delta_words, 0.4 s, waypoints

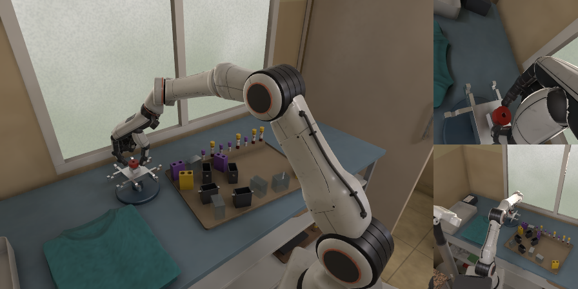R -292 571 817, 0 100 4, -100 0 1, 22, tips 21 37 176, 22 96 178, 9 63 98, -14 58 88, -31 58 80. Base. Camera 709, 1 52 85, 100 -1 0

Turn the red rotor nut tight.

R right 1 up 1 close 15t478512500i521489500m500500499l500500500 B500500500
